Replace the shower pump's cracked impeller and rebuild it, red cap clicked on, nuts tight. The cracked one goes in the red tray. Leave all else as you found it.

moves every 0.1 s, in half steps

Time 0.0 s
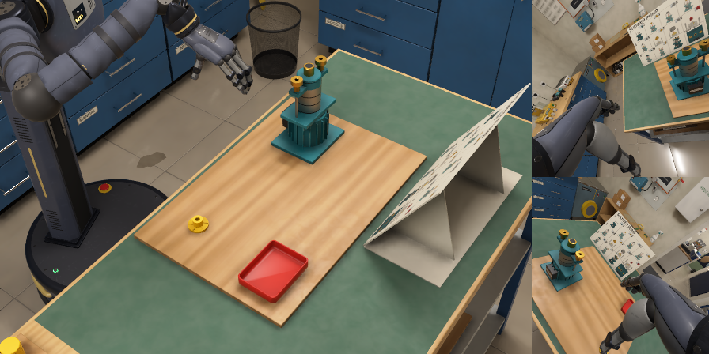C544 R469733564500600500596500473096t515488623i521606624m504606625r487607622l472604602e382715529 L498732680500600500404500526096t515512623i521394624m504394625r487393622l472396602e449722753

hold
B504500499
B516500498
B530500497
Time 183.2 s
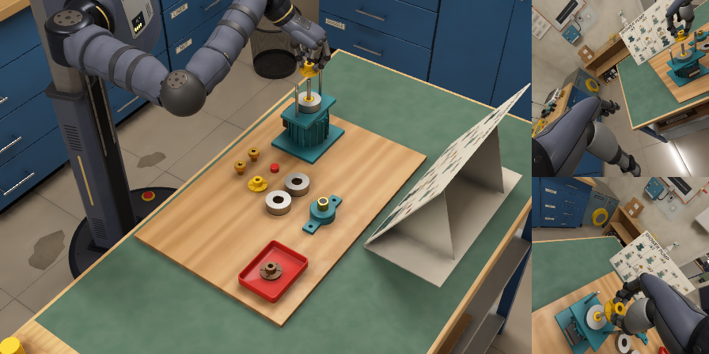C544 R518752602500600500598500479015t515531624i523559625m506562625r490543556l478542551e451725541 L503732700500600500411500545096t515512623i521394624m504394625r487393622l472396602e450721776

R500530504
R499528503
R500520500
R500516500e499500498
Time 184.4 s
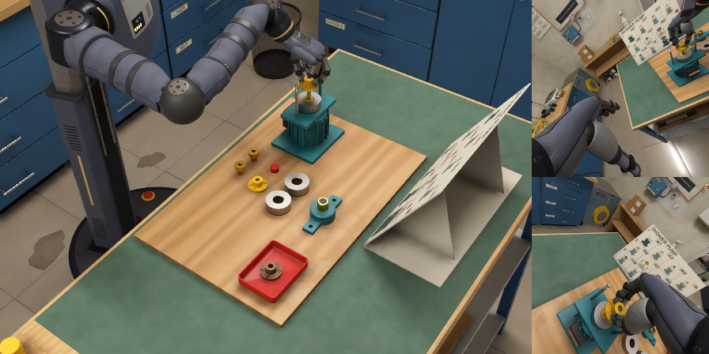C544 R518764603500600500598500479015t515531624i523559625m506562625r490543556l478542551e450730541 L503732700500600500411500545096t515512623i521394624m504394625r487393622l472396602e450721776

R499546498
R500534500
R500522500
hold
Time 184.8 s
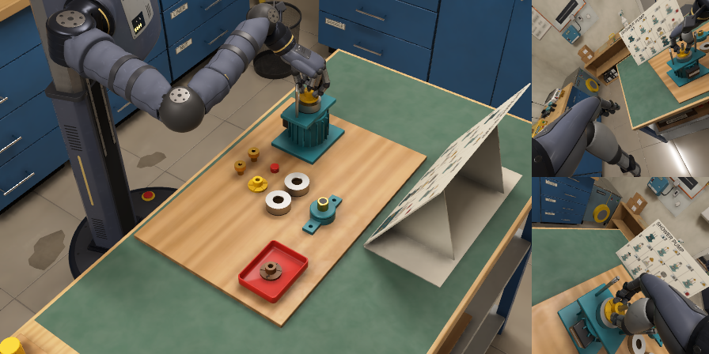C544 R518772603500600500598500479015t515531624i523559625m506562625r490543556l478542551e449735541 L503732700500600500411500545096t515512623i521394624m504394625r487393622l472396602e450721776

hold
R500500500
hold
Rt499509497i500497499m500495498
Rt500503499i500499499m500498499
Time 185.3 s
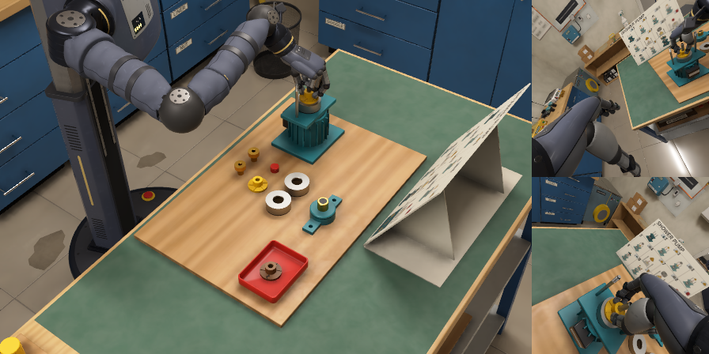C544 R518772603500600500598500479015t515531624i523559625m506562625r490543556l478542551e449735541 L503732700500600500411500545096t515512623i521394624m504394625r487393622l472396602e450721776

R500496500t500499500i500501500m500501500
R500492500t500498500i500502500m500502500
R500482500t500497500i500503500m500503500
R498464501t500496500i500504500m500504500
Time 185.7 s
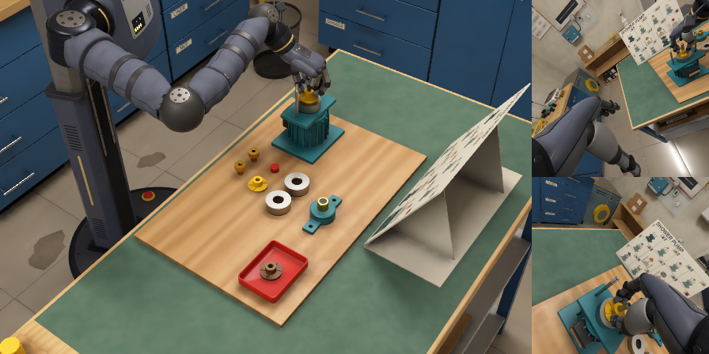C544 R518771603500600500598500479020t515528624i524562625m506565625r490543556l478542551e449734541 L503732700500600500411500545096t515512623i521394624m504394625r487393622l472396602e450721776

R498444501t500495500i500508500m500506500r500498503l501498504
R499428498m500504500r500498506l500499503
R498422492i500505501r500500505l501498506
R491434473t500491500i500511501m500509500r500500502l500499503
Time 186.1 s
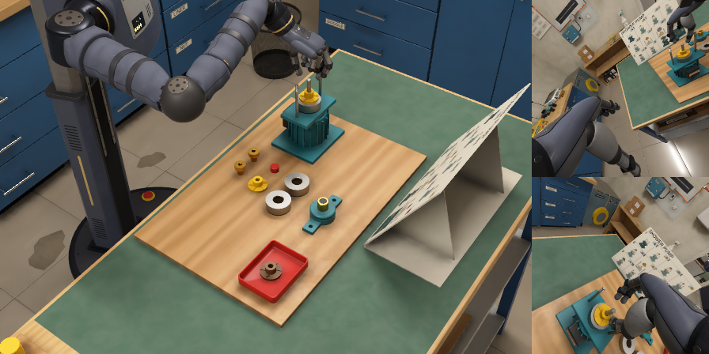C544 R518756602500600500598500479031t515524624i524569625m506570625r490541561l478540555e450727541 L503732700500600500411500545096t515512623i521394624m504394625r487393622l472396602e450721776

R482456451t500483500i500518500m500517500r500500502l500500503e473472464
R474480428t500483500i500517500m500517500r500500502l500500502
R470496410r500500502
R467508400r500500502
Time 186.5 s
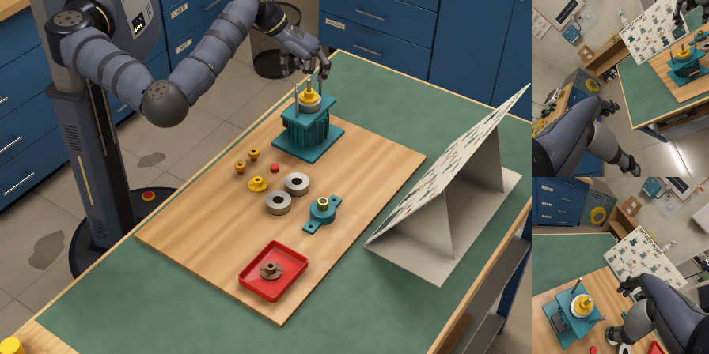C544 R513750588500600500598499479067t515506624i524588626m506588626r490541563l478539558e441725531 L503732700500600500411500545096t515512623i521394624m504394625r487393622l472396602e451721776

R465518401l501500501
R468536406
R470554414r500499501
R474570423e422522461
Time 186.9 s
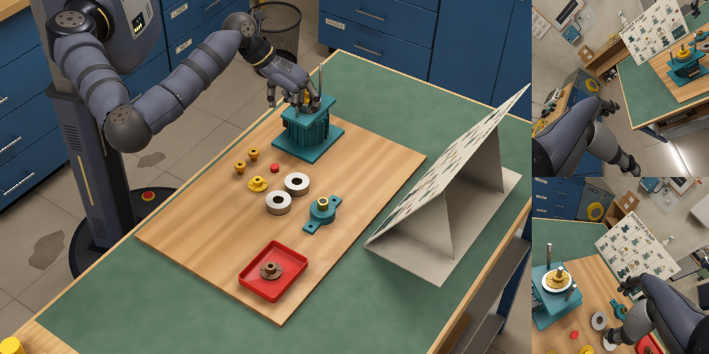C544 R506758567500600500598500479069t515505624i524589626m506589625r490541565l479539559e424730519 L503732700500600500411500545096t515512623i521394624m504394625r487393622l472396602e451721776

R477582433r500499501
R477588438
R479588441
R479586441
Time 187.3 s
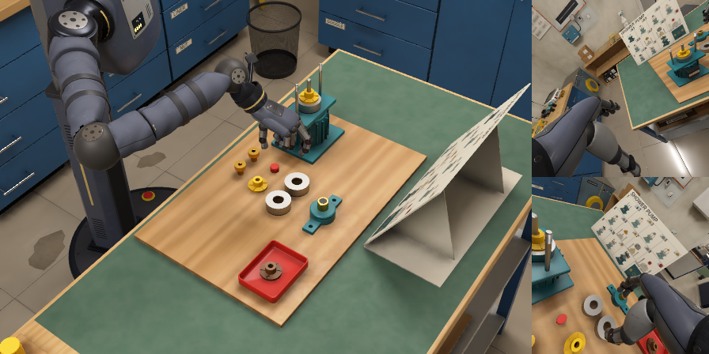C544 R501776553500600500598500479069t515505624i524589626m506589625r490540566l479539559e409736514 L503732700500600500411500545096t515512623i521394624m504394625r487393622l472396602e450721776

R481584445
R486576460
R493564477
R497540490
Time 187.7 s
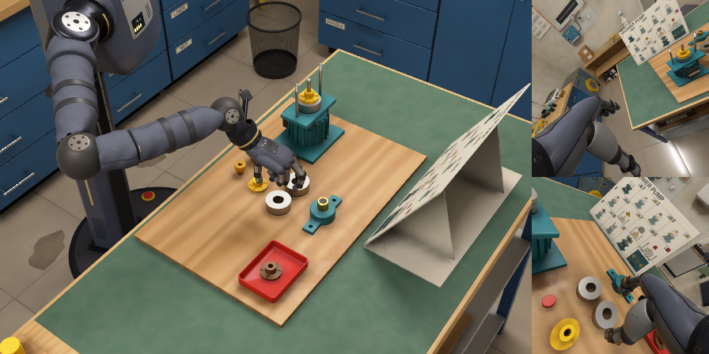C544 R498793544500600500598500479069t515505624i524589626m506589625r490540566l479539559e401740512 L503732700500600500411500545096t515512623i521394624m504394625r487393622l472396602e450721776

R499516498
R500504500
hold
hold
hold
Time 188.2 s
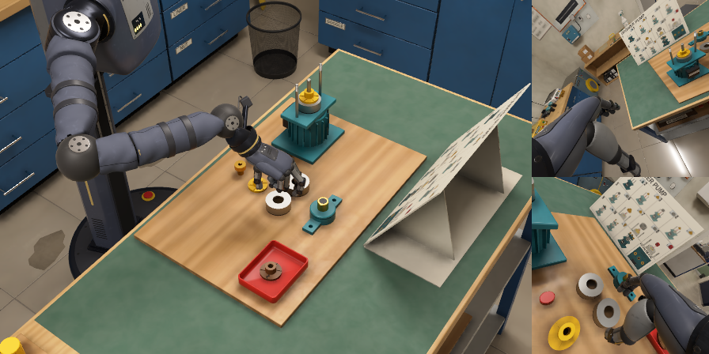C544 R497795543500600500598500479069t515505624i524589626m506589625r490540566l479539559e401741513 L503732700500600500411500545096t515512623i521394624m504394625r487393622l472396602e450721776

R500530500
R500558500t500504500i500498500m500496500
R498554501t500505500i500497500m500495500
R500532500t500505500i500497500m500495500e504504503
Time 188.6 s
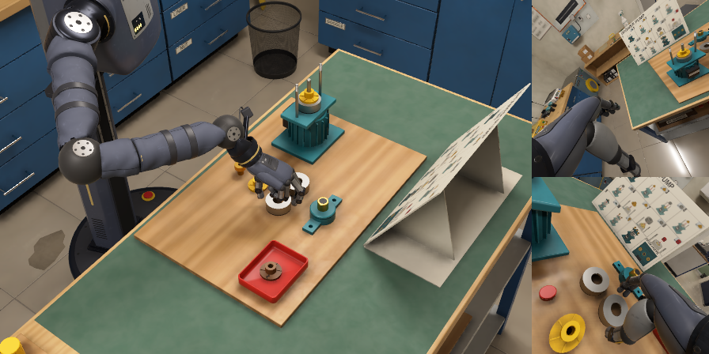C544 R497804544500600500598500479064t515508624i524587626m506586625r490540566l479539559e401744513 L503732700500600500411500545096t515512623i521394624m504394625r487393622l472396602e450721776

R500518500t500505500i500497500m500495500
R500508500t500504500i500496500m500495500
R498504501t500504500m500495500
Rt500499500i500496500m500500499
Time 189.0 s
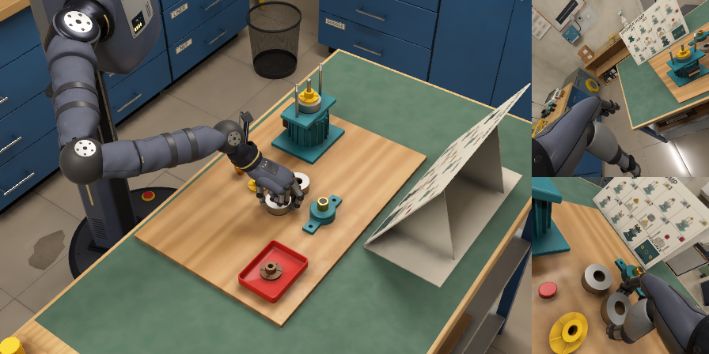C544 R497807544500600500598500479056t515511624i524583626m506582626r490540566l479539559e402744514 L503732700500600500411500545096t515512623i521394624m504394625r487393622l472396602e450721776

Ri500496500
Ri500496500
Rt501506500i500499500m500497500
R500498500t501513499i499497499m500494499r500501498l500500498
R500492500t501519498i499494499m500492499r500500497
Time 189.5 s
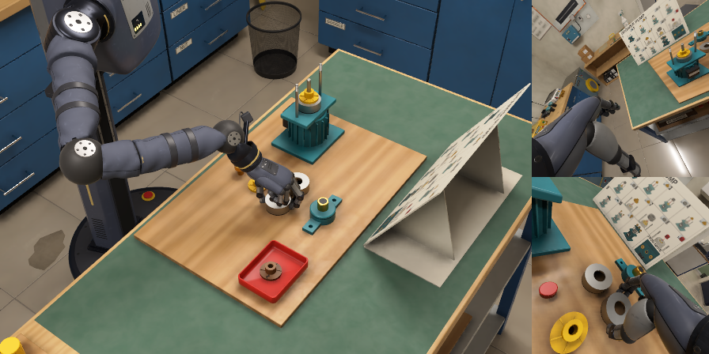C544 R497807544500600500598500479054t515512624i524581625m506581625r490541565l479539558e402744514 L503732700500600500411500545096t515512623i521394624m504394625r487393622l472396602e450721776

R500472500i499492499m500492499r500500497l501500497
R500450500t501518498i500490500m500490499r500500497
R503424505i500490499r500500497l501501498
R505406513i499491499m500490498r500500497l500500498
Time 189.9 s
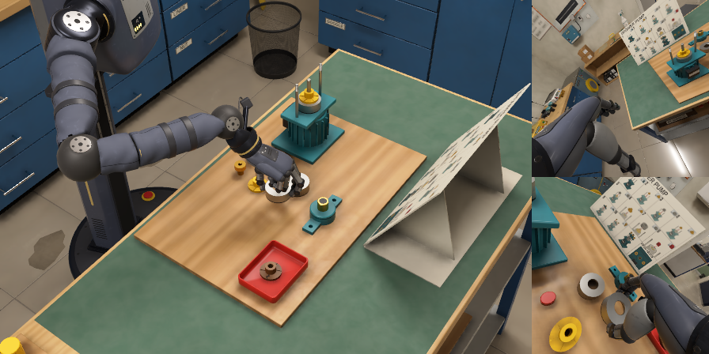C544 R498794544500600500598500479053t515512624i524580626m506580625r490540561l479540555e401741513 L503732700500600500411500545096t515512623i521394624m504394625r487393622l472396602e450721776

R511402530r500500497l500500498
R517406545
R518408553r500501497l500501498e549474508
R519410555e556470512
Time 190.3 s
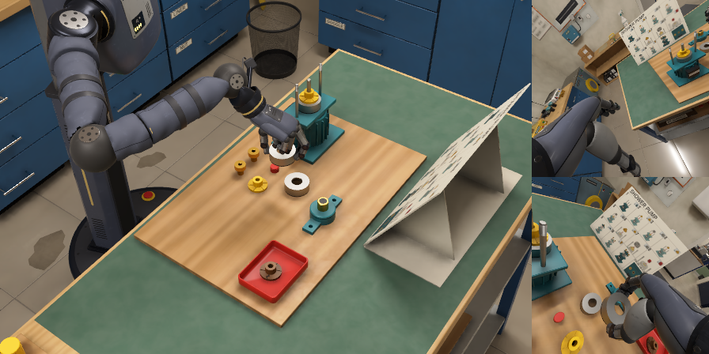C544 R501773554500600500598500479053t515512624i524580625m506580625r490541558l479540553e409736514 L503732700500600500411500545096t515512623i521394624m504394625r487393622l472396602e450721776

R519410555e557470516
R518410558r500501499l500501499
R521416563
R524426569
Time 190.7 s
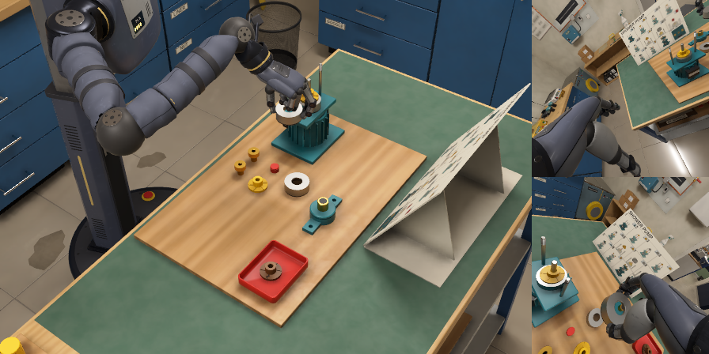C544 R506755567500600500598500479053t515512624i524580625m506580625r490542557l478541552e422729518 L503732700500600500411500545096t515512623i521394624m504394625r487393622l472396602e450720776

R529440579r499501499
R531458592
R532476598e579476558
R532490598e573482564
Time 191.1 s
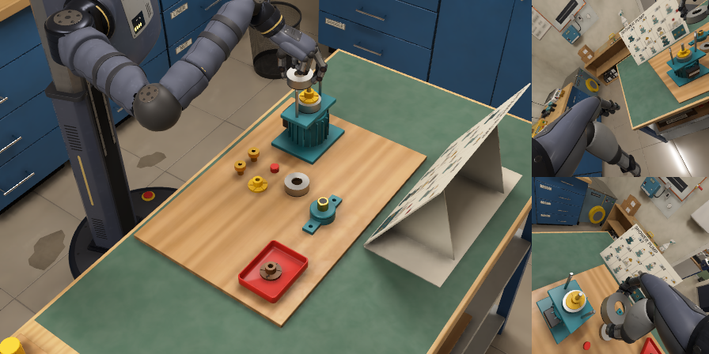C544 R513747587500600500598500479053t515512624i524580625m506580625r490542556l478542551e439724529 L503732700500600500411500545096t515512623i521394624m504394625r487393622l472396602e450720776

R529496588e559488558
R526502572
R518518549
R508534529
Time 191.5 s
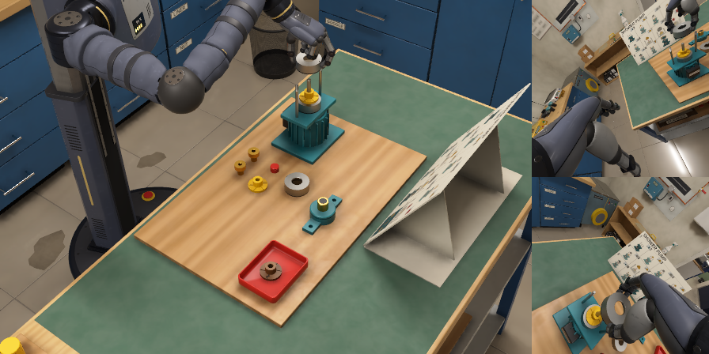C544 R518750602500600499598500479053t515512624i524580625m506580625r490542556l478542551e450722541 L503732701500600500411500545096t515512623i521394624m504394625r487393622l472396602e451721776

R502530513
R500512500
R499504498
hold
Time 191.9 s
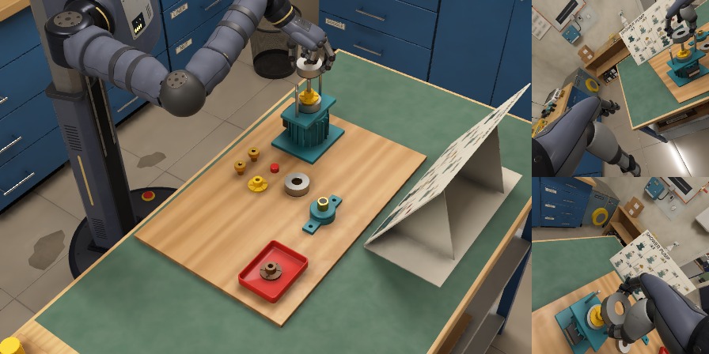C544 R518753602500600500598500479053t515512624i524580625m506580625r490542556l478542551e451725541 L503732700500600500411500545096t515512623i521394624m504394625r487393622l472396602e451721776

hold
hold
R499516498
R501536497
R501550497t500519497i500492499r500501500
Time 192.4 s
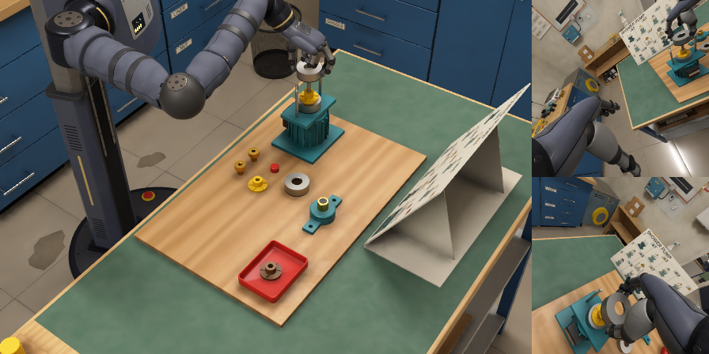C544 R518757602500600500598500479053t515512624i524580625m506580625r490542556l478542551e450727541 L503732700500600500411500545096t515512623i521394624m504394625r487393622l472396602e451721776

R500556500
R498556501
R498550501e493520495
R500536500
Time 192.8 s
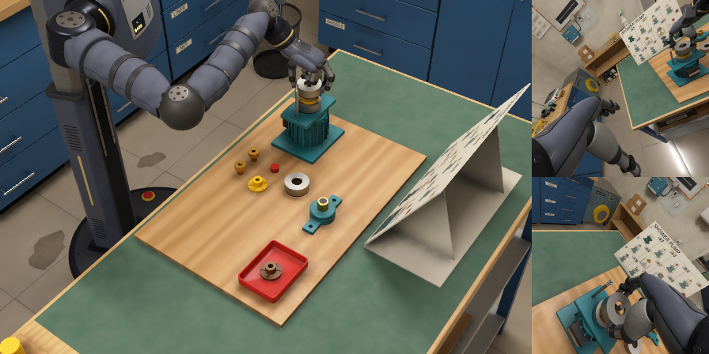C544 R518769602500600500598500479053t514512624i524580625m506580625r490543556l478542551e449733540 L503732700500600500411500545096t515512623i521394624m504394625r487393622l472396602e451721776

R500522500
R500516500
R500514500
R500510500
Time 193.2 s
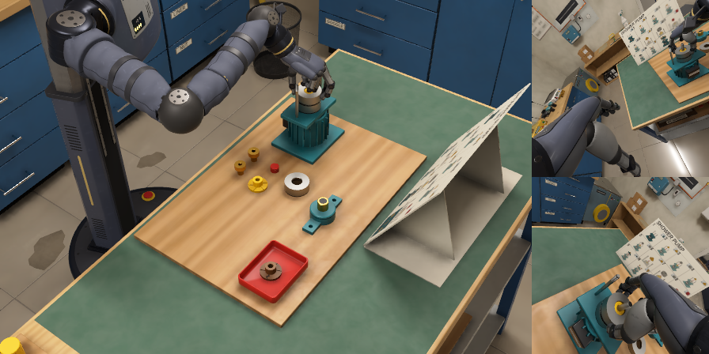C544 R518773602500600500598500479053t514512624i524580625m506580625r490543556l478542551e449735540 L503732700500600500411500545096t515512623i521394624m504394625r487393622l472396602e450721776

hold
hold
Rt501509499i499496500m500495499
R499498498t500499500i500499500m500499500
R499492498t500499500i500501500m500501500
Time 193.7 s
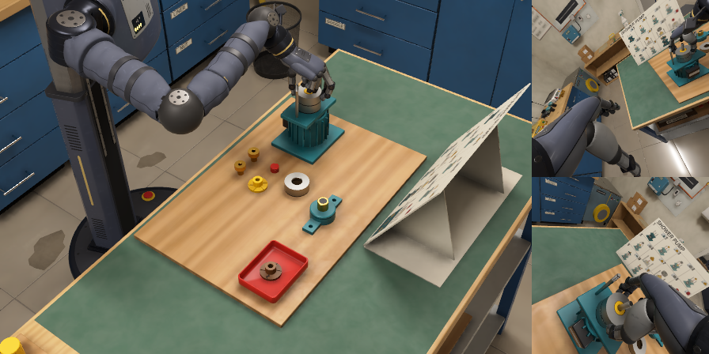C544 R518773602500600500598500479056t514510624i524581625m506581625r490543556l478542551e449735540 L503732700500600500411500545096t515512623i521394624m504394625r487393622l472396602e450721776

R500484500t500498500i500503500m500503500
R498468501t500497500i500504500m500504500
R498454501t500494500i500507500m500507500r500499502l500499501
R500434500r500500504l500498504
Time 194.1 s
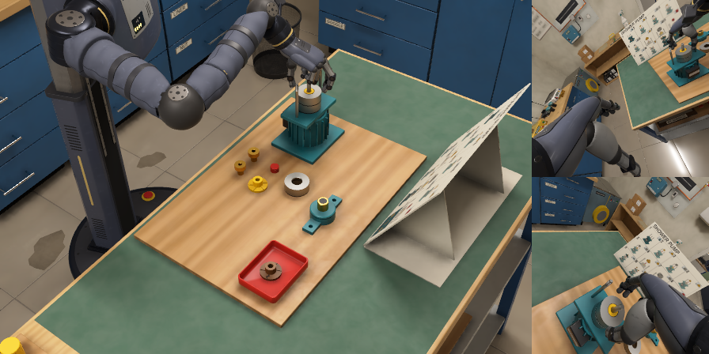C544 R518765602500600500598500479066t514506624i524587626m507587625r490542557l478541552e449732540 L503732700500600500411500545096t515512623i521394624m504394625r487393622l472396602e450721776

R499420498t500497500r500499504l500499503
R489426488t501500500l501499506e495460491
R477442473t501505500i499496500m500496500r500498506l501499505e485466479 Le498502501
R465468453t500513500i499488500m500488500e467484463
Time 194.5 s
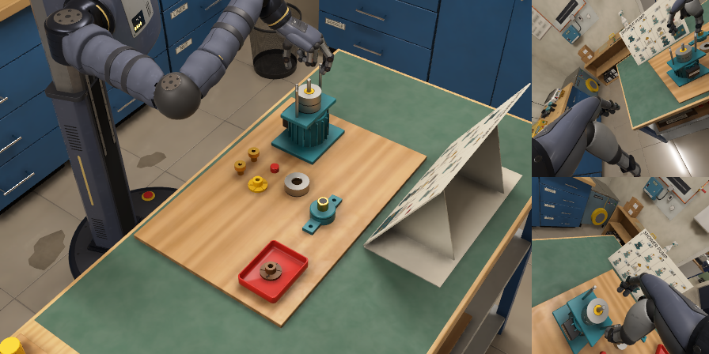C544 R515751598500600500598499479064t515507624i524586625m507586625r490541564l479539559e448724538 L503732701500600500411500545096t515512623i521394624m504394625r487393622l472396602e450720776

R453490439t500512500i500488500m500488500e451498449
R445502427t500511500i500488500m500488500
R439510421t500509500i500495500m500495500
R438526422t500502500i500495500m500495500
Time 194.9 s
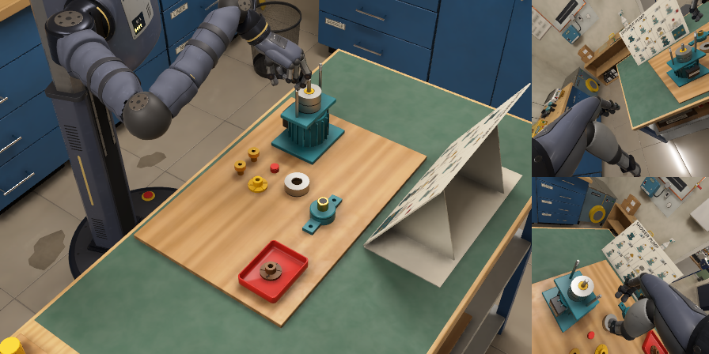C544 R502752582501600500598499479037t515521624i524573626m506573625r490540566l479539559e435726525 L503732700500600500411500545096t515512623i521394624m504394625r487393622l472396602e450721776

R443544428t500503500i500497500
R454564441
R463578449t501508499i500496499m500496499r500500499l500500499
R467588458t500502500i500498500m500499500r500500501l501500500
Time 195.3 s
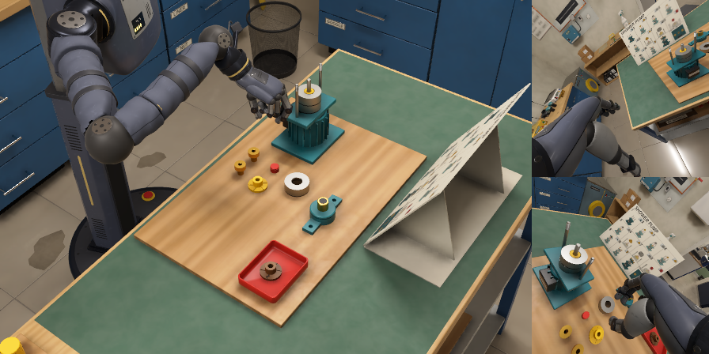C544 R492767569500600500598500479029t515525624i524569625m506569625r490540565l478539559e416732516 L503732700500600500411500545096t515512623i521394624m504394625r487393622l472396602e450721776

R470592464t500499500i500501500r500500501e436522481
R471592465r500500501l500500501
R474590466i500501500m500501500
R480580474
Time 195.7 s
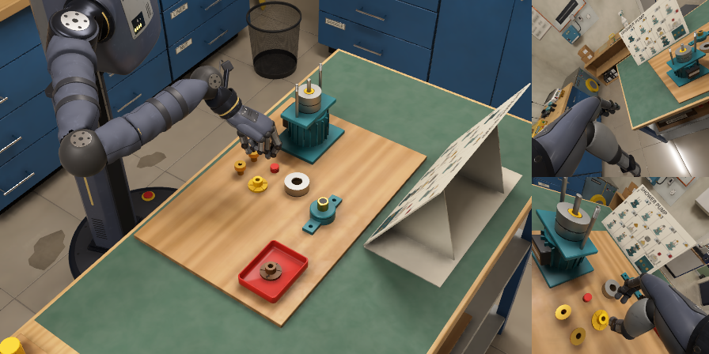C544 R486787562500600500598500479032t515523624i524570625m507570625r490540566l478539560e403738512 L503732700500600500411500545096t515512623i521394624m504394625r487393622l472396602e450721776

R487566484
R495540494
R499518498
hold
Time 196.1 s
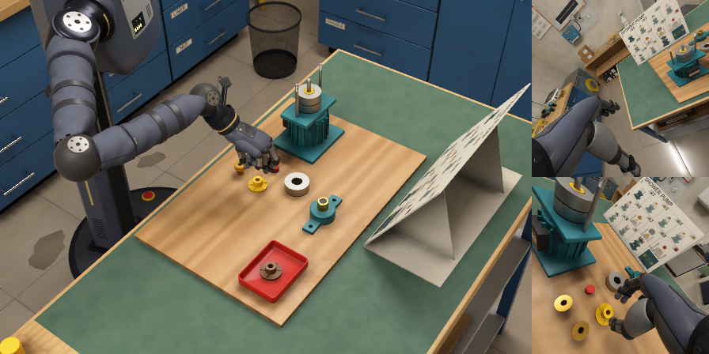C544 R485794561500600500598500479032t515523624i524570625m507570625r490540566l478539560e400741512 L503732700500600500411500545096t515512623i521394624m504394625r487393622l472396602e450721776

hold
R500500500
hold
R500504500
R500530500
R499556498t500504500i500496500m500496500
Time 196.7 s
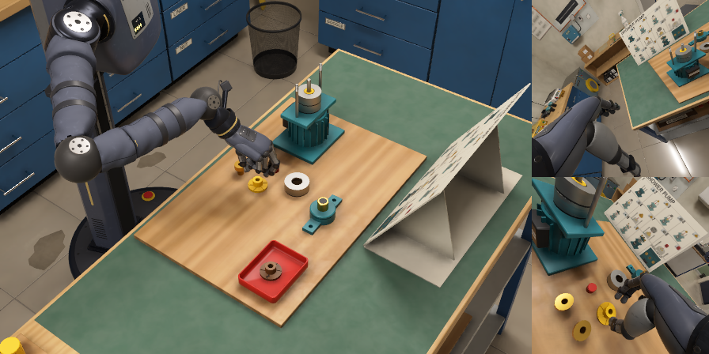C544 R485799560500600500598500479032t515523624i524570625m507570625r490540566l478539560e400742513 L503732700500600500411500545096t515512623i521394624m504394625r487393622l472396602e450721776

R499552498t500505500i500495500m500495500
R500534500t500505500i500495500m500495500
R501518502t500504500i500495500m500495500
R498508501t500504500i500495500m500495500
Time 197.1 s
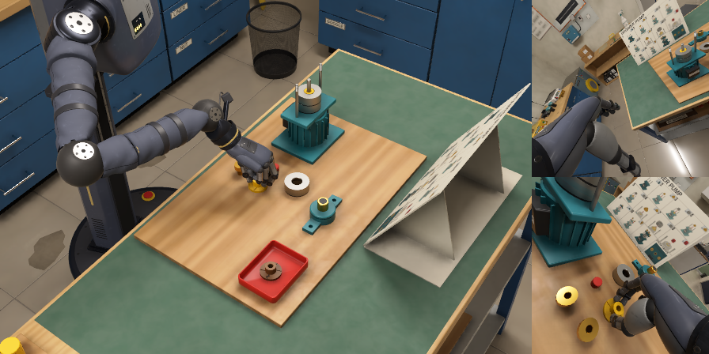C544 R486806560500600500598500479020t515529624i524563625m507564625r490540566l478539560e400745513 L503732700500600500411500545096t515512623i521394624m504394625r487393622l472396602e450721776

R500502500t500504500i500495500m500495500
Rt500499500i500497500m500501500
Rt500506498i499498499m500498499r500500499l501500499
Rt501513496i499496498m499495497r500500497l501500497
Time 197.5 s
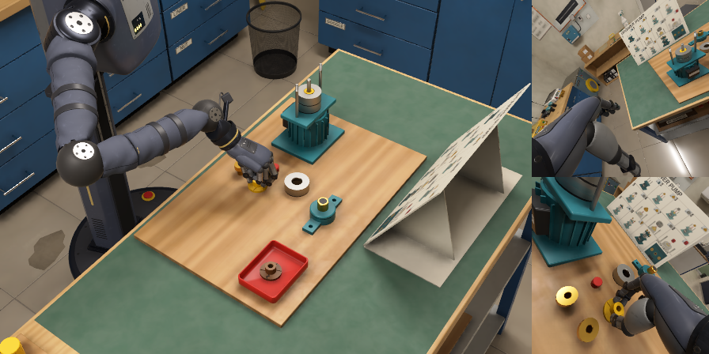C544 R486806560500600500598500479017t515530624i524561625m507563625r490540566l479539559e400745514 L503732700500600500411500545096t515512623i521394624m504394625r487393622l472396602e450721776

hold
R500498500t501511497i499495498m500494498r500500497l501500497
R500492500i499494498r500500497l501500497
R500476500t501511497
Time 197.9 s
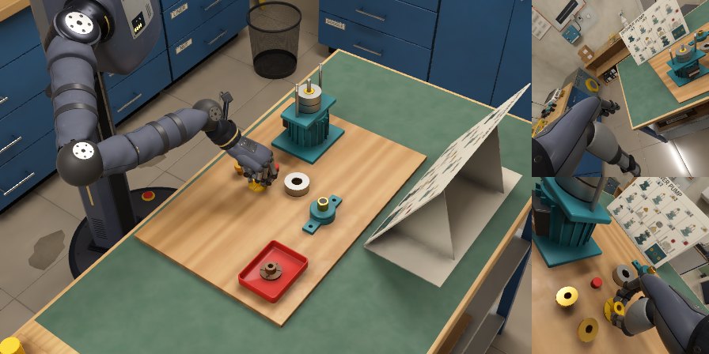C544 R486805560500600500598500479016t515531624i524561625m506562625r490540562l479539555e400745513 L503732700500600500411500545096t515512623i521394624m504394625r487393622l472396602e450721776

R500456500r500500497l500500498
R501432502t501512497m500494498l500500498e504468494
R505412506r500501497l500501498
R511404517i499493498l500501498
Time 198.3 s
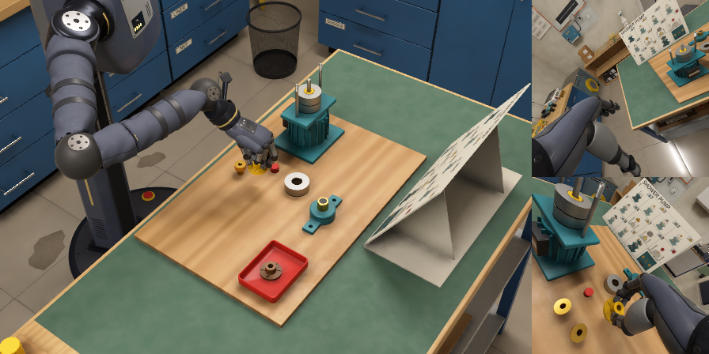C544 R486789561500600500598499479016t515531624i524561625m507562625r490540558l479540553e401739512 L503732700500600500411500545096t515512623i521394624m504394625r487393622l472396602e450720776

R518404527t501513496m499493497r500501498
R524404530t501514496m499492497r500501498l500501499
R527406531t501515495i498492498l500501499
R526406534r499501499l500501499e559466515
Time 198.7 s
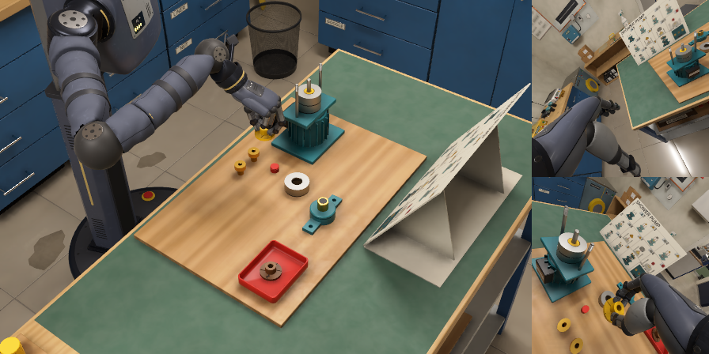C544 R492768568500600500598500479015t515531624i524561625m506561625r490541556l478541551e411734514 L503732700500600500411500545096t515512623i521394624m504394625r487393622l472396602e450721776

R525408536r499501499l500501499e561460518
R530414541r500502499
R539422550
R550440562
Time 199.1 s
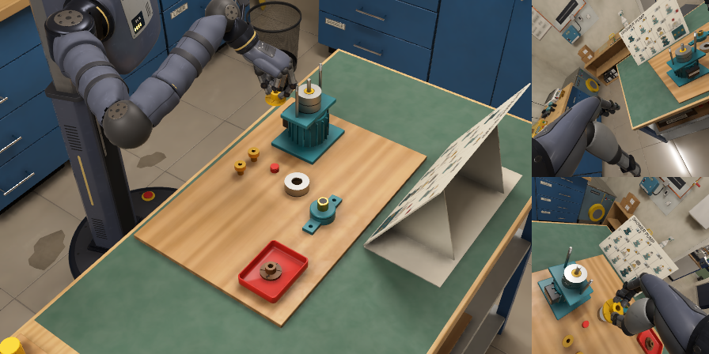C544 R499750578500600500598500479015t515532624i524561626m506561625r490543556l478542551e426726520 L503732700500600500411500545096t515512623i521394624m504394625r487393622l472396602e450721776

R557460572
R560480577
R561492579e574484565
R552498570e560488559
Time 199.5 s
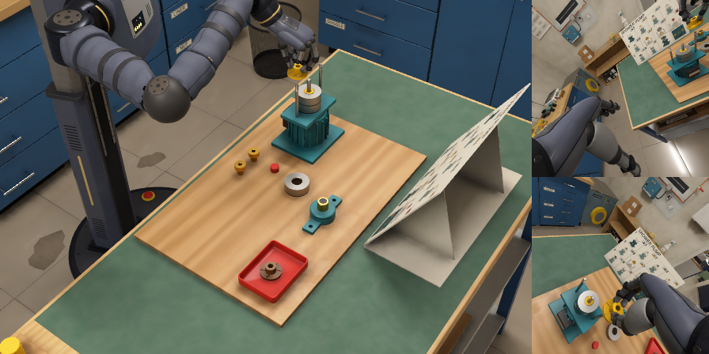C544 R512746595500600500598500479015t516532624i524561626m506561625r490543556l478542551e444722533 L503732700500600500411500545096t515512623i521394624m504394625r487393622l472396602e450720776

R543502557e546494551
R528520537e527506531 Le498502501
R515534521e512512514
R506530508e505516504
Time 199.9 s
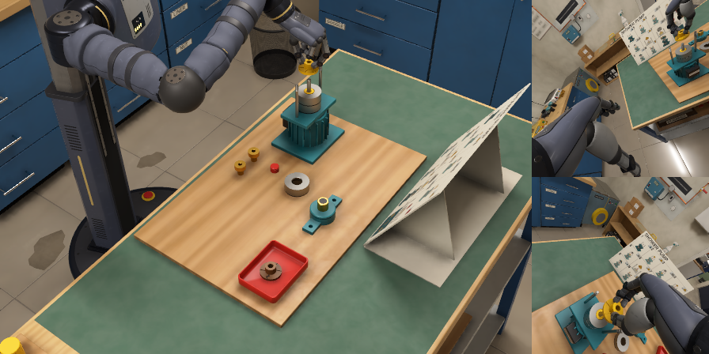C544 R518750603500600500598500479015t516532624i524561626m506561625r490543556l478542551e451722541 L503732700500600500411500545096t515512623i521394624m504394625r487393622l472396602e450721776

R503514501
hold
hold
hold
hold
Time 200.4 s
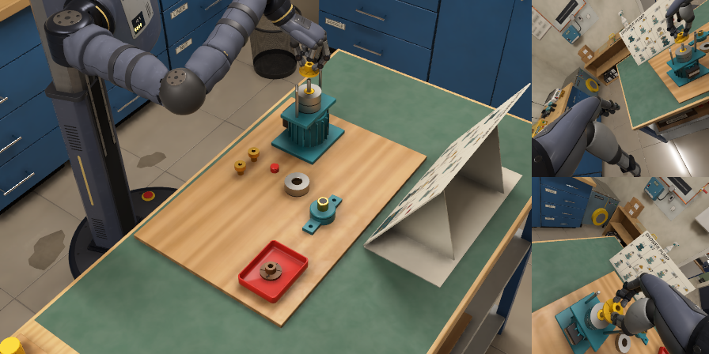C544 R518751603500600500598500479015t515532624i524561626m506561625r490543556l478542551e451724541 L503732700500600500411500545096t515512623i521394624m504394625r487393622l472396602e450721776

R501514497
R502528499t500514496i498491497
R500528500
R500518500
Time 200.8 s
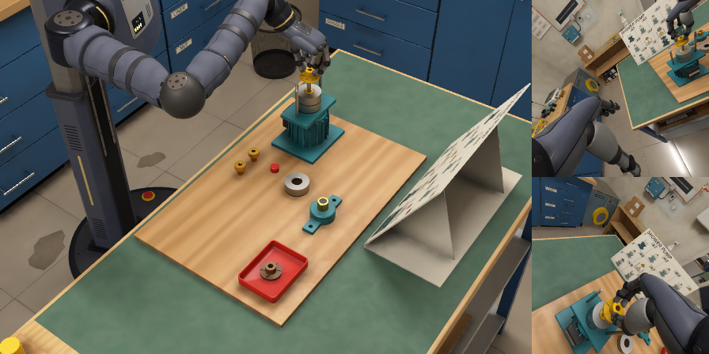C544 R518756602500600500598500479015t515532624i523561625m506561625r490543556l478542551e451726541 L503732700500600500411500545096t515512623i521394624m504394625r487393622l472396602e450721776

R500512500
R500512500
hold
hold
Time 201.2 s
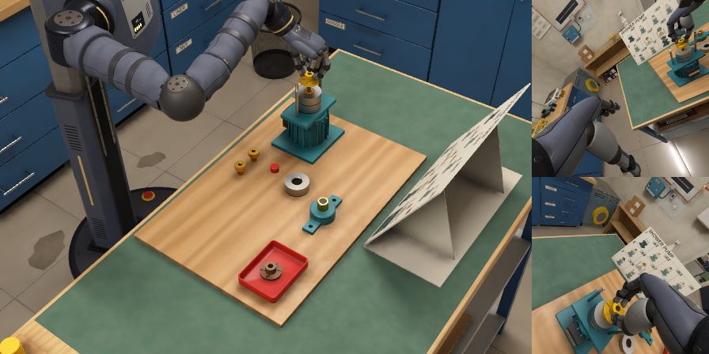C544 R518758602500600500598500479015t515531624i523561625m505561625r490543556l478542551e450728541 L503732700500600500411500545096t515512623i521394624m504394625r487393622l472396602e450721776

hold
R500520500
R500540500
R499538498
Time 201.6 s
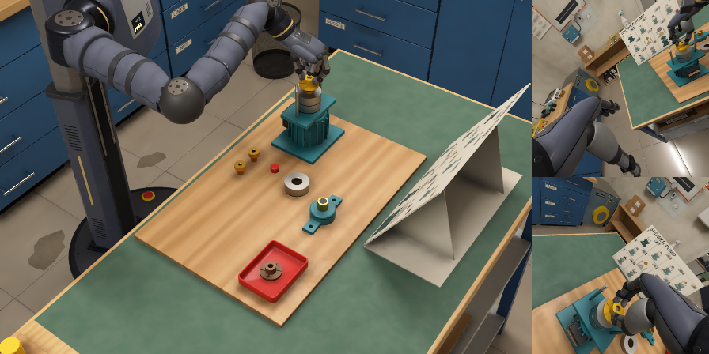C544 R518763602500600500598500479015t515531624i523560625m505561625r490543556l478542551e450730541 L503732700500600500411500545096t515512623i521394624m504394625r487393622l472396602e450721776

R500524500
R500510500
hold
hold
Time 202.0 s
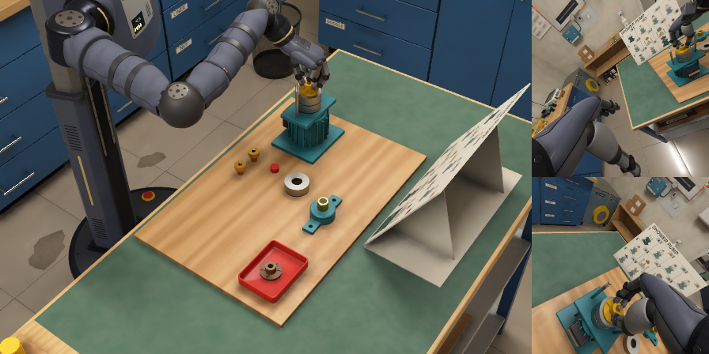C544 R518765602500600500598499479015t515531624i523560625m505561625r490543556l478542551e450732540 L503732700500600500411500545096t515512623i521394624m504394625r487393622l472396602e450721776

hold
Rt500508498i499496499m500497499
R500500500t500501500i500500501m500500501
R500496500t500499500i500502500m500502500
R502488499t500497500i500502500m500503500
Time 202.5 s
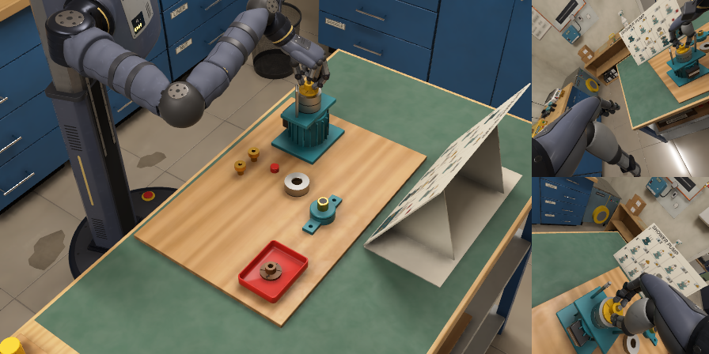C544 R518765602500600500598500479018t514529624i524562626m505563625r490543556l478542551e450731540 L503732700500600500411500545096t515512623i521394624m504394625r487393622l472396602e450721776

R502470499t500496499i500503499m500504499
R499454498t500494500i500508500m500507500r500499502l500499501e501470497
R496444493i500507500r500496504l501498505
R494440480i500505500m501504500r500499505l500499504
